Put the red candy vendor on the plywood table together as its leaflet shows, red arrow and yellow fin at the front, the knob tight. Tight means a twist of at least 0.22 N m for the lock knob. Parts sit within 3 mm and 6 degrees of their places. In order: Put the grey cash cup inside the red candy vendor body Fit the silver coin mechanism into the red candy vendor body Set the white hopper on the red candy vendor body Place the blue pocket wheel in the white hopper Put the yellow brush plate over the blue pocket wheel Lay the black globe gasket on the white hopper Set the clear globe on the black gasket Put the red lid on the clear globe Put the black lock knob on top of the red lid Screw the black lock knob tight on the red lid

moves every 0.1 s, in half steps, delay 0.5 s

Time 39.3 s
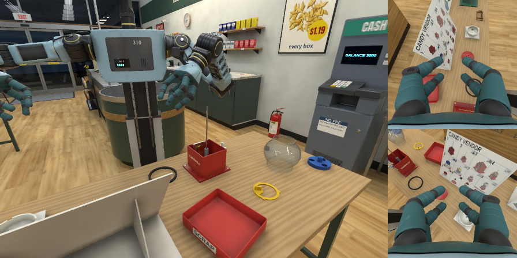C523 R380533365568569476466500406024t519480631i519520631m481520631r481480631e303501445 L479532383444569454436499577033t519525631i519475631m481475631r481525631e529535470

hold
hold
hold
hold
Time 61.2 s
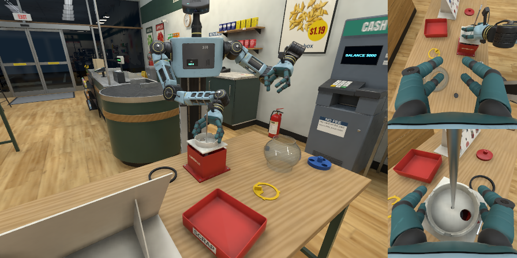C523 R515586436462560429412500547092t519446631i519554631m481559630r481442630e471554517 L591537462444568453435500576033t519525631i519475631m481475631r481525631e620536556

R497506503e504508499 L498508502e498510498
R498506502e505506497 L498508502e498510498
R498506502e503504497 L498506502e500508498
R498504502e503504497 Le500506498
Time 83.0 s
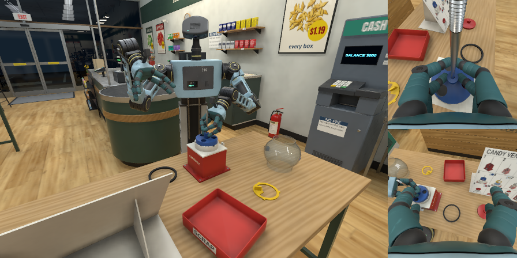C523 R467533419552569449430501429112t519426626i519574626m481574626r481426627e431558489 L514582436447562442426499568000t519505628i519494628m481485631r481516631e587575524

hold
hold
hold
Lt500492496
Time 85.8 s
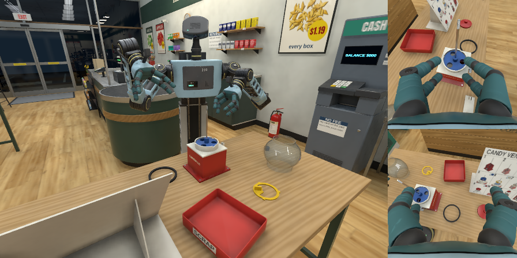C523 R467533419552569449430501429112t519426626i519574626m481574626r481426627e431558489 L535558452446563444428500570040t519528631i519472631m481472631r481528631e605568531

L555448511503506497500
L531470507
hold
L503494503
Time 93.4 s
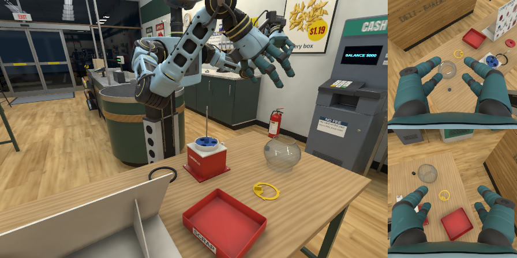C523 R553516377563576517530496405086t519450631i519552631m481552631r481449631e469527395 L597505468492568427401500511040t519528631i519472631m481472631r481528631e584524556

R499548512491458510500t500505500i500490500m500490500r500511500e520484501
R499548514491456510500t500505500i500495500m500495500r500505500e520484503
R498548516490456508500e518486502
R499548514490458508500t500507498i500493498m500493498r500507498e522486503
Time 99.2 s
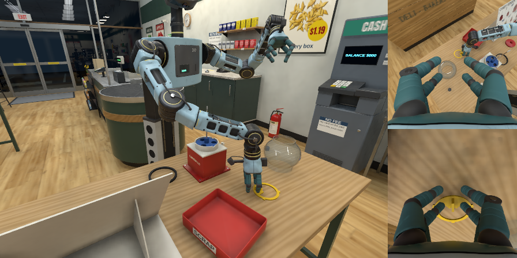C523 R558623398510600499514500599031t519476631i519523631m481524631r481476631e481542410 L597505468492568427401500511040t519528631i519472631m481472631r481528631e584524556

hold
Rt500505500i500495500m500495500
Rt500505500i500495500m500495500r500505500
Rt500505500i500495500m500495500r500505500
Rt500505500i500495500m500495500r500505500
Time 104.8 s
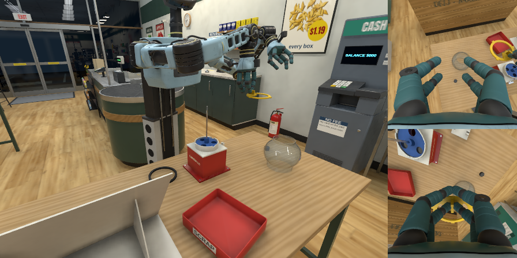C523 R557538452507600494563500578000t519495630i519506630m481508631r481491631e493502411 L609514486519568430404499472040t519528631i519472631m481472631r481528631e575528577

B471499456
B481499471
hold
hold
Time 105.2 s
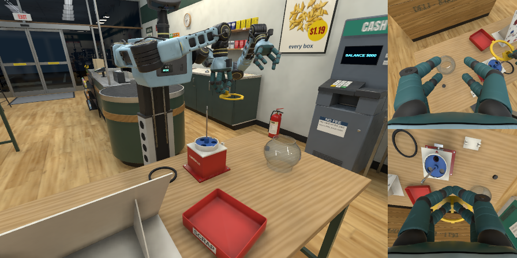C523 R528537448507599492577500564000t519495630i519506630m481508631r481491631e458502419 L585513472506568427400500491040t519528631i519472631m481472631r481528631e571528567

hold
hold
hold
L488494506500500498500
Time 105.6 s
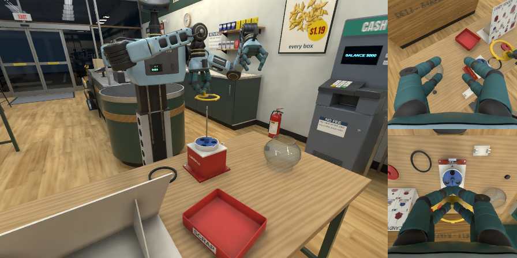C523 R508537449506599491585500553000t519495630i519506630m481508631r481491631e435502429 L567513464496568427400500505040t519528631i519472631m481472631r481528631e566528559

L493498503
L498500500
hold
R498500500
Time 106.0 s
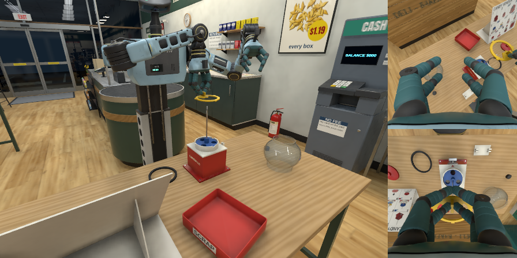C523 R509538448505600492585500553000t519495630i519506630m481508631r481491631e435502430 L568514463496568427400499505040t519528631i519472631m481472631r481528631e566528559

hold
hold
R497518503e497498497
R499538506e495498497
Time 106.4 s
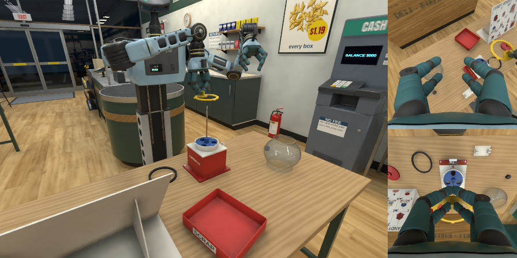C523 R508538448505599491585500553000t519495630i519506630m481508631r481491631e435502429 L568514463496568427400500505040t519528631i519472631m481472631r481528631e566528559

R497562503e491508496
R498578502
R496586501
R496588501
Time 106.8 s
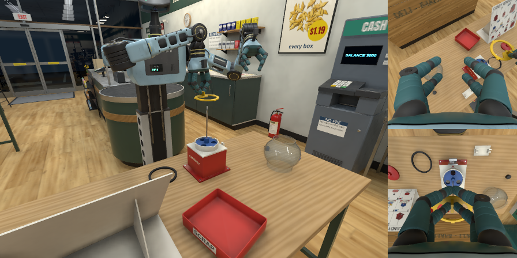C523 R508538448505599491585500553000t519495630i519506630m481508631r481491631e434502429 L567513463496568427400500505040t519528631i519472631m481472631r481528631e566528559

R496590501
R498590502
R498588502
R498584502
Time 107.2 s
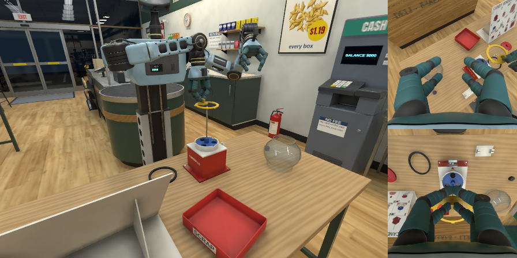C523 R508548449505600491585500553000t519495630i519506630m481508631r481491631e433503429 L568514463496568427400500505040t519528631i519472631m481472631r481528631e566528559

R498570502
R496552501498500498500
R496530501
hold
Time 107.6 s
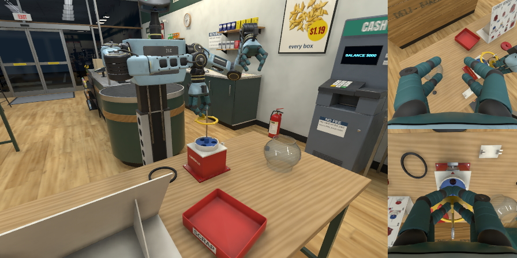C523 R508564449505600491585500553000t519495630i519506630m481508631r481491631e433511429 L567513463496568427400500505040t519528631i519472631m481472631r481528631e566528559

hold
hold
hold
hold
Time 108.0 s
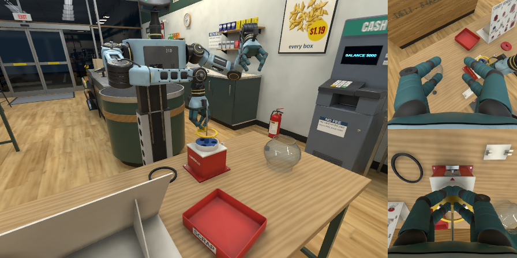C523 R508578449505599491585500553000t519495630i519506630m481508631r481491631e432517431 L568514463496568427400500505040t519528631i519472631m481472631r481528631e566528559

hold
R496500499
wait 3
R498504502
R500512502498502500500
R500522502
R498526502
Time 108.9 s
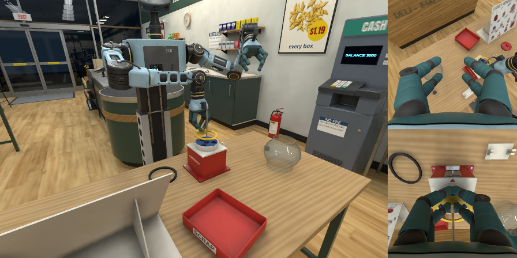C523 R508580449506599491585500553000t519495630i519506630m481508631r481491631e432518431 L568514463496568427400500505040t519528631i519472631m481472631r481528631e566528559

R498528502
R498526502
R496522501
R496516501
R498510500
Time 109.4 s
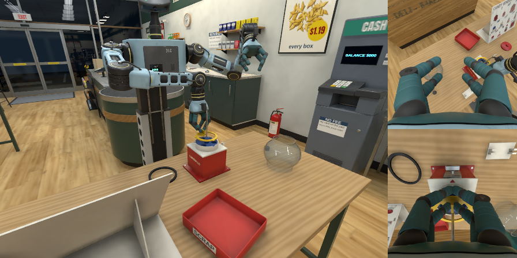C523 R508582449505599490585500552000t519495630i519506630m481508631r481491631e432519431 L568514463496568427400500505040t519528631i519472631m481472631r481528631e566528559

R498504500
hold
hold
Ri500480488m500478487
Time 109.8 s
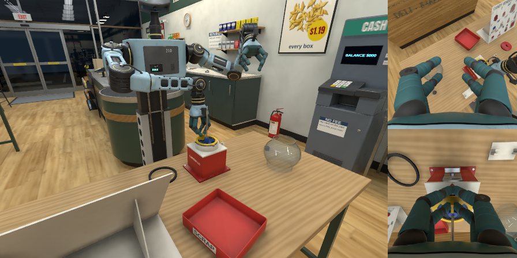C523 R508587449505599490585501552000t519495630i519506630m481508631r481491631e433522432 L568514463496568427400500505040t519528631i519472631m481472631r481528631e566528559

Rt500505496i500489493m500486492r500514492
Rt500491500i500506499m500503498r500497498
Rt500482501i500518501m500516500r500485500
Rt500482502i500519502m500518501r500483501
Rm500515501
Rm500507500r500494500
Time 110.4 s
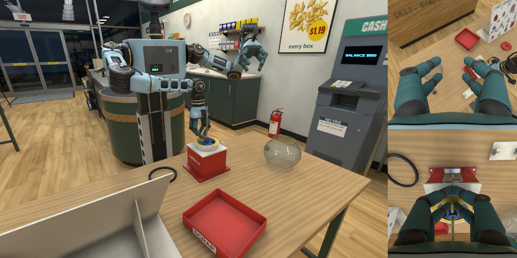C523 R508589449506599490585500552000t519495630i519506630m481508631r481491631e433522432 L568514463496568427400500505040t519528631i519472631m481472631r481528631e566528559

Rm500502500r500498500
hold
hold
R495476505t500488500i500512500m500511500r500488500
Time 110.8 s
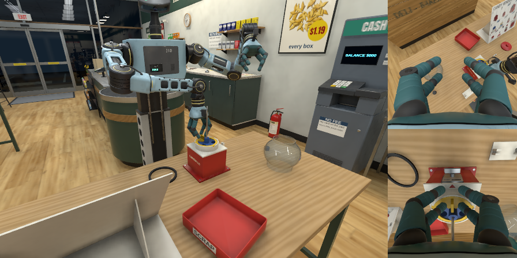C523 R508589449506599490585500552030t519477631i519522631m481523631r481477631e433522432 L568514463496568427400500505040t519528631i519472631m481472631r481528631e566528559

R491452512t500476500i500524500m500523500r500476500
R476432532t500467500i500534500m500533500r500466500
R461430553500502500500t500465496i500538496m500538496r500462496
R450442550506512501500t500468490i500535490m500535490r500465490
R447456533512524503500t500479491
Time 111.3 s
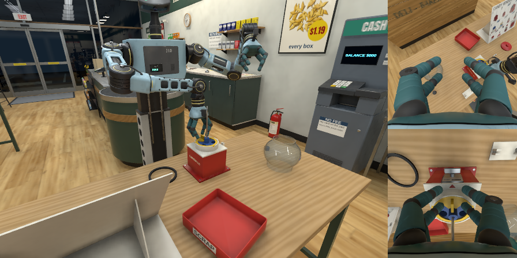C523 R508588449506599490585500552034t519475631i519525631m481526631r481475631e433522432 L568514463496568427400500505040t519528631i519472631m481472631r481528631e566528559

R453476508516534504500
R460488489518538504500m500505497
R464496477519540506500
R467498474519540506500
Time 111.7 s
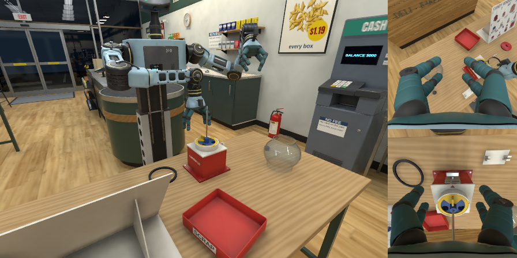C523 R504577455506599490586500551111t519435630i519563631m481562630r481437631e431519430 L568514463496568427400500505040t519528631i519472631m481472631r481528631e566528560

R467498474519540504500
R467498474518538502500
R467502474518538502500
R467504474516540500500
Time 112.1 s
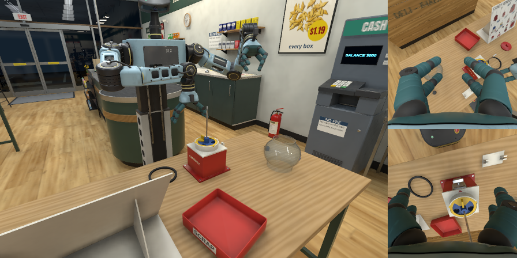C523 R495572456503600500596497529112t519420622i519579623m481579622r481420622e423519427 L567514463496568427400500505040t519528631i519472631m481472631r481528631e566528559

R467508476516540500500
R468508476517540498500
R468510476517538496500
R468512476518538494500
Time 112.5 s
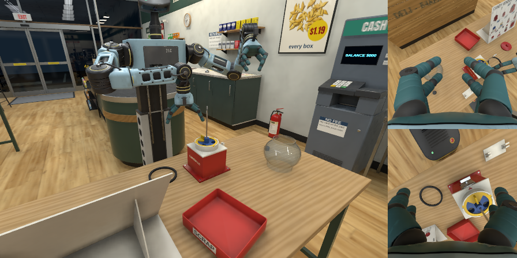C523 R490572452502599510600497507112t519420622i519580622m481580622r481420622e416521426 L568514463496568427400500505040t519528631i519472631m481472631r481528631e566528560

R467516476518540494500
R468518476516540493500
R468518478516538493500
R470520479516538491500e440500511
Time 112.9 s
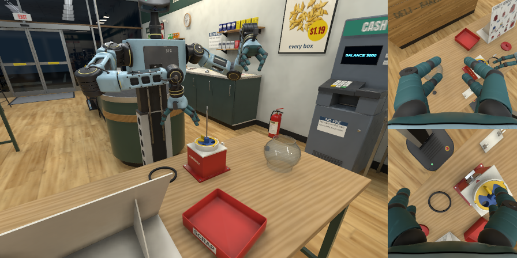C523 R485574447506598520598497481112t519420622i519580622m481580622r481420622e407523426 L567514463496568427400500505040t519528631i519472631m481472631r481528631e566528560

R470520479515540489500
R470522479513540489500
R471522481513540489500
R471524481513538487500
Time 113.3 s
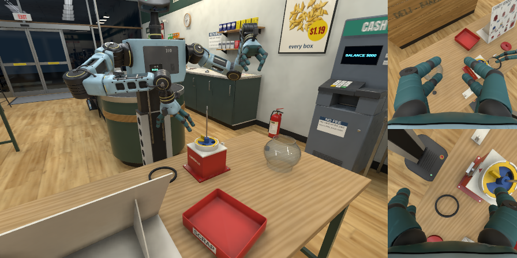C523 R480577443516595527590497457112t519420622i519580622m481580622r481420622e395525427 L567513463496568427400500505040t519528631i519472631m481472631r481528631e566528560

R471524481511538486500
R471526483509540486500
R473526484510540484500
R475528484508540483500
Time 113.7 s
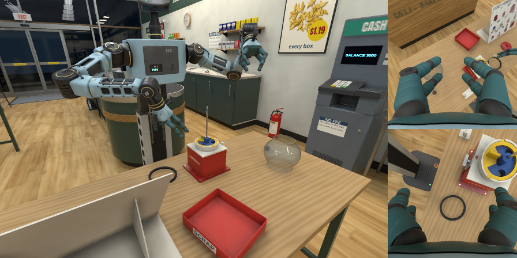C523 R475580439530591530577496436112t519420622i519580622m481580622r481420622e384525429 L567513463496568427400500505040t519528631i519472631m481472631r481528631e566528560

R476530486506538483500
R476530486506538483500
R476530486506538481500
R476530486504540481500
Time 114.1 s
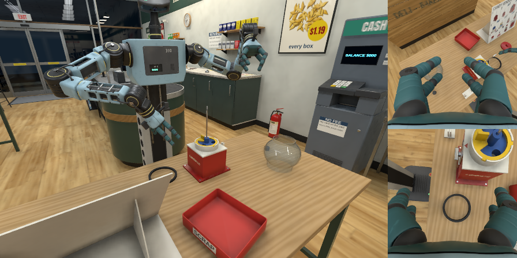C523 R470586435547584527555496416112t519420622i519580622m481580622r481420622e370524435 L567513463496568427400500505040t519528631i519472631m481472631r481528631e566528559

R476530486504540482500
R476530488504540482500
R476530486504540482500
R476530486504540482500
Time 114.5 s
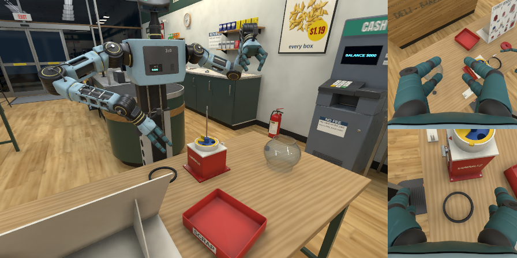C523 R467590432559579518535495407112t519420622i519580622m481580622r481420622e364523439 L567513463496568427400500505040t519528631i519472631m481472631r481528631e566528559

R478530487504538482500
R482528490504536482500
R485522493504530484500
R487516495502522490500
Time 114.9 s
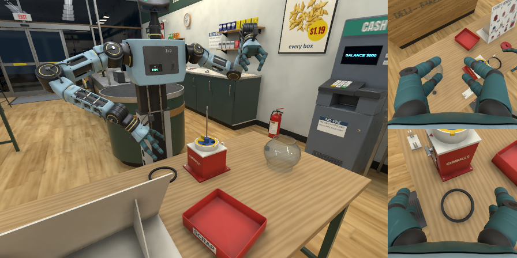C523 R463596429570571504510496401112t519420622i519580622m481580622r481420622e359522443 L567513463496568427400500505040t519528631i519472631m481472631r481528631e566528559

R491510496499514494500
R495506497
hold
hold
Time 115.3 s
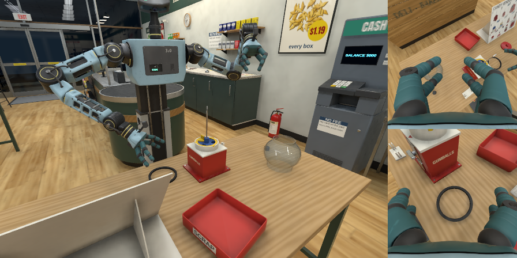C523 R459601426577563489486499401112t519420622i519580622m481580622r481420622e355524447 L567513463496568427400500505040t519528631i519472631m481472631r481528631e566528559

hold
hold
hold
hold
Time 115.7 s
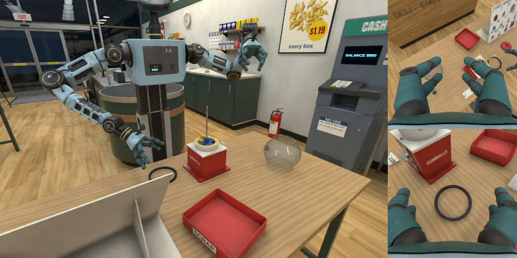C523 R458603425578560483478500402112t519420622i519580622m481580622r481420622e353528452 L567513463496568427400500505040t519528631i519472631m481472631r481528631e566528559

R499498504
R501498504
hold
R500500502
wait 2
R506514499
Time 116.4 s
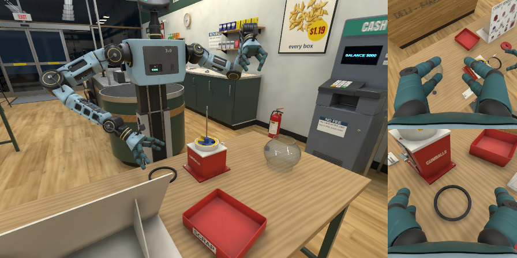C523 R458603425578560482478500402112t519420622i519580622m481580622r481420622e353529453 L567513463496568427400500505040t519528631i519472631m481472631r481528631e566528559

R515530497
R524550495
R526562494502500500500
R528564496
R526560496
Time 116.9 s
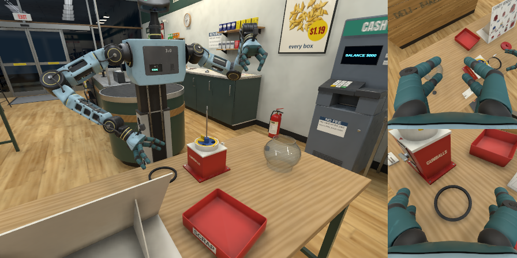C523 R458603425578560482478500402112t519420622i519580622m481580622r481420622e353529453 L567513463496568427400500505040t519528631i519472631m481472631r481528631e566528559

R519548496
R513536499
R506522499
hold
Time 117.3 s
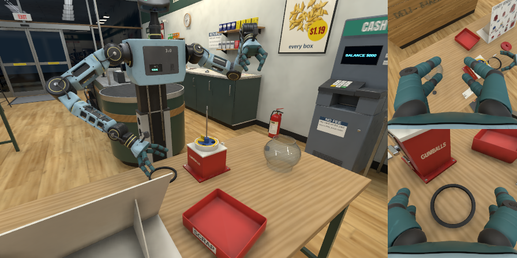C523 R463613424578560483478501402112t519420622i519580622m481580622r481420622e358535452 L567513463496568427400500505040t519528631i519472631m481472631r481528631e566528559

hold
hold
R498500502
R498504502
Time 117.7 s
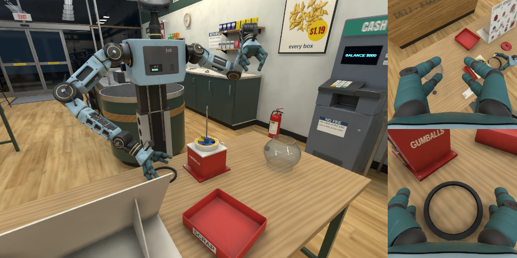C523 R466621423578560483478501402112t519420622i519580622m481580622r481420622e365541451 L567513463496568427400500505040t519528631i519472631m481472631r481528631e566528559

R500508502
R500510502
R500510502498502500500
R500510500
R498510502
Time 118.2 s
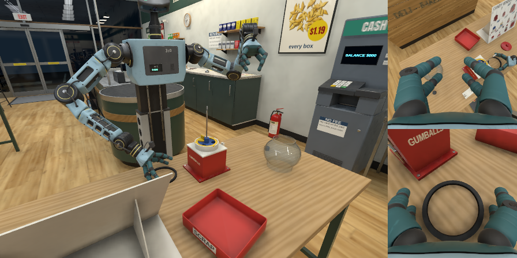C523 R466622423578560483478501402112t519420622i519580622m481580622r481420622e366542450 L567513463496568427400500505040t519528631i519472631m481472631r481528631e566528559

R498498502500500500500
Rr500501501
hold
Rm500500501
